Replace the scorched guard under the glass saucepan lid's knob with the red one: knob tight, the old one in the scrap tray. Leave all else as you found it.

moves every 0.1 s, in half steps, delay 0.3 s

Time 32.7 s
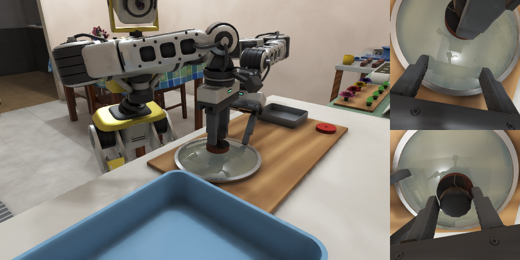C524 R512569387500600500439500420046e441525386 L521576401469582451415500553070e570532492

R500500500500614500500e502490502
R500500498500614502500
R502500498500612500500
R500502500500612500500
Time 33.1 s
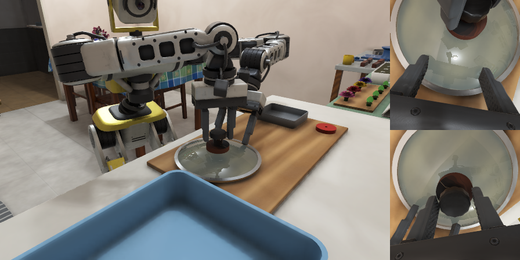C524 R512569387501600500400501491046e441524386 L521576401469582451415500553070e570532492

R500502500500614500500e500488502
R500502500502614500500
R502500500502614500500
R500500500500614500500
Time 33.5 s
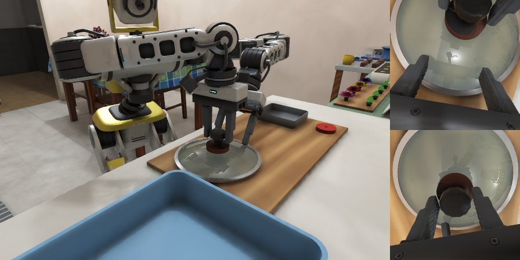C524 R512569387500600499434501575046e441522386 L521576401469582451415499553070e570532492

R500500500500612500500e500490502
R500500500500612500500
R500500498500614500500
R500500500500614500500e500490502
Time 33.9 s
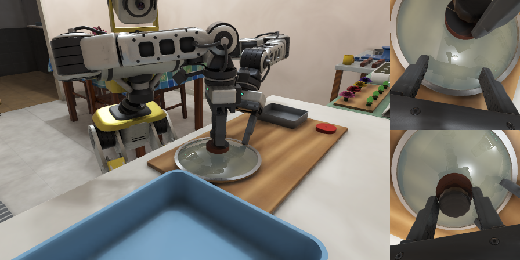C524 R512569387500600500511500599046e441521386 L521576401469582451415499553070e570532492

R500500500502614500500
R502500500502612500500e500488504
R500502498500612500500
R500500500500614500500
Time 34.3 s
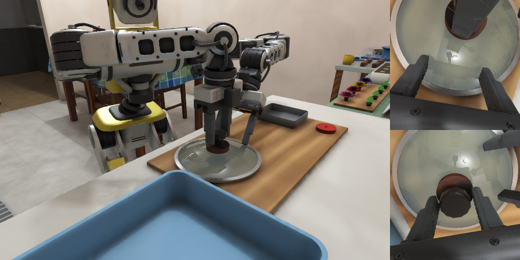C524 R512568387500600499581500559046e440519387 L521576401469582451415499553070e570532492

R500500500500614500500e498490502
R500500500500606500500
R500500500500566500500
R500502500500524500460
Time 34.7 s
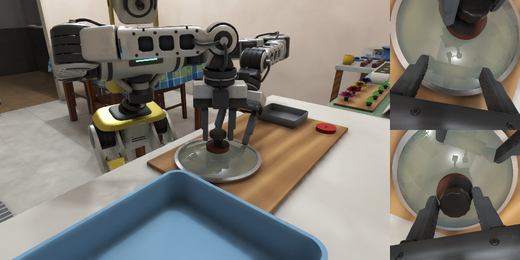C524 R512569387500600500598500479046e440517387 L521576401469582451415499553070e570532492

R500500498500504500460
R500500500500492500463
R500500500500452500500e500500500
R500500500500410500500
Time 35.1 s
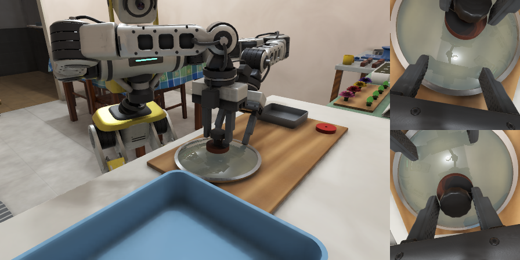C524 R512569387500600500582500443036e440516388 L521576401469582451415499553070e570532492

R500500500500390500500
R500500500500388500500e502508498
R500500500500388500500
R500500500500386500500
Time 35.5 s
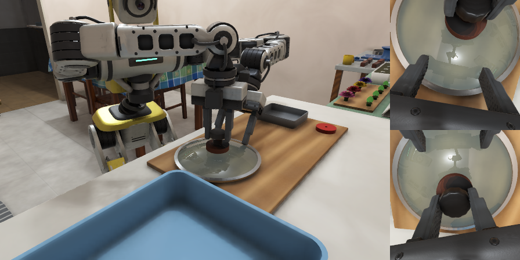C524 R512569387500600500599500483036e440517387 L521576401469582451415499553070e570532492

R500500500500386500500e502508498
R502500500500386500500
R502500500500386500500
R502500500500386500500e502504500
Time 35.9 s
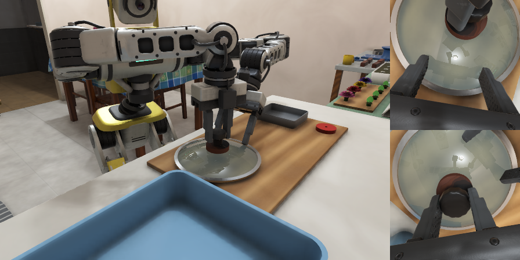C524 R512568387500600500579500561036e440519387 L521576401469582451415499553070e570532492

R500500500500386500500
R500500500500386500500
R500500500500386500500
R500500500500386500500e504502500
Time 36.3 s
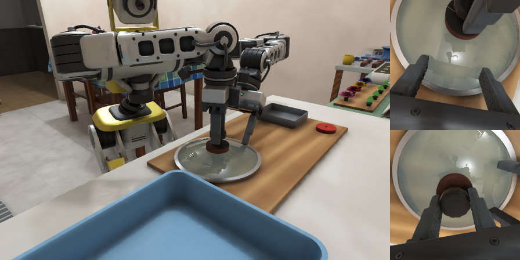C524 R512568387500600500508500600036e441521386 L521576401469582451415499553070e570532492

R500500500500386500500
R500498500500386500500
R500498500500386500500
R500498500500386500500e500502500
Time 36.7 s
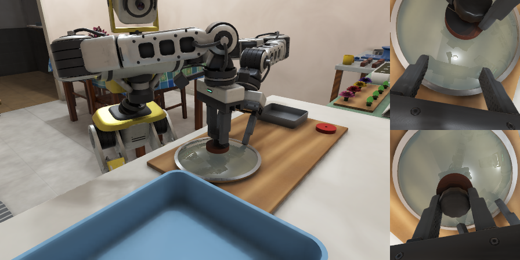C524 R512568387500600500432500573036e441522386 L521576401469582451415499553070e570532492

R500498500500386500500
R500498500500386500500
R500498500500386500500e500502500
R500500500500388500500
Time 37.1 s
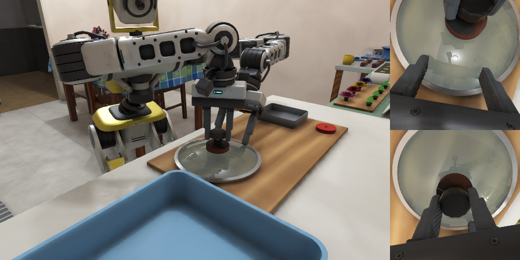C524 R512568387500600500400500498036e441524386 L521576401469582451415499553070e570532492

R500500500500388500500
R500500500500394500500
R500498500500432500500e500498500
R502496500500474500500
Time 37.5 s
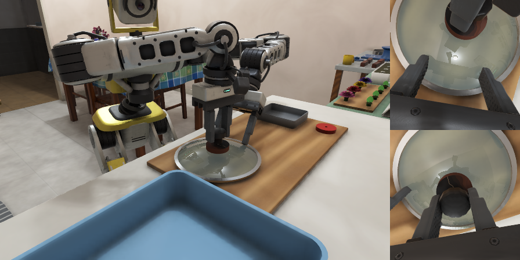C524 R512568387500600500427500432036e441524386 L521576401469582451415499553070e570532492

hold
hold
hold
R489472491500504500500 L498490492511500491500
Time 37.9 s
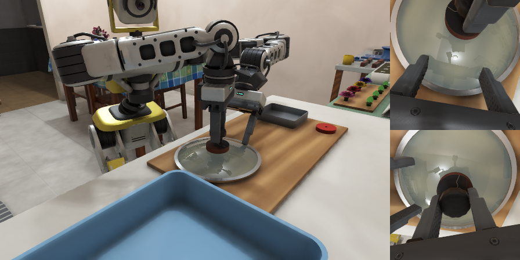C524 R512567387500600499469500405036e441524386 L521576401469582451415499553070e570532492

R477450479500508500500 L493474486521500485500
R451456455502512500500 L487462479527500480500
R430480436502516500500 L485466479531500480500
R419496425500518500500e424500471 L482472473533500478500
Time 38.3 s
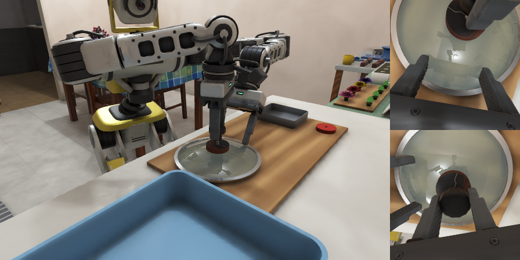C524 R510562385500600499467499406036e440522386 L520574399473587458415500553070e568528487

R417500425500518500500e426496477 L480480469533500478500
R423500429500516500500 L478488467533500478500
R432500434500514500500 L478496467531500480500
R447500451500510502500 L480496469525500482500
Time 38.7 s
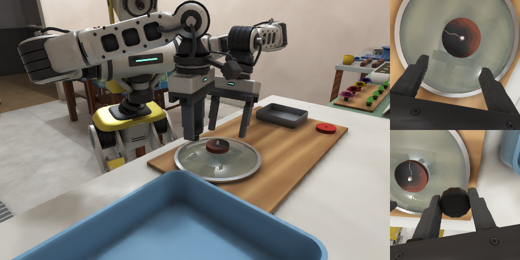C524 R495560370501600500455500411036e425522380 L517568394487597479415500553070e557519469

R464500468500508502500 L484500475517500487500
R483500485 L491502485510500493500
hold
L500500500
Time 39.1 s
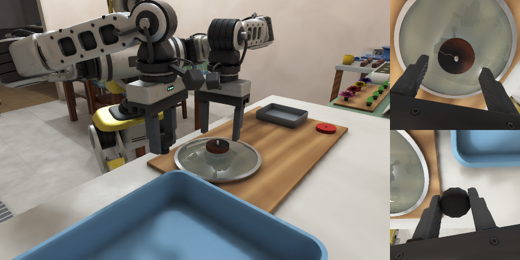C524 R484560360500600500449500414036e417523378 L513567388498600497415500553070e545517457

hold
hold
hold
L500520500500500500496
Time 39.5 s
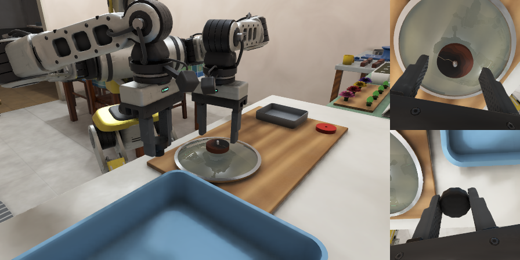C524 R482560358500600500448500415036e415523378 L512567387500600500415500553070e540517453

L498538500e504510500
L498536500
L500518500
L500508500
hold
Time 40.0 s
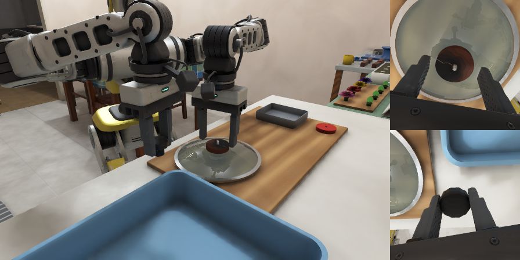C524 R482560358500600500448500415036e415523378 L512571387500600500415500553066e541518453

hold
L500500502500500500460
L500500502500500500460
L500500500500500500460
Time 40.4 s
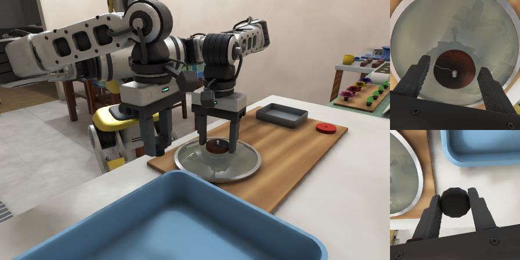C524 R482560358500600500448500415036e415523378 L512574387500600500415500553066e541519453

L500500498500500500490
L500496500500500500490
L500486500500500500490
L500474500
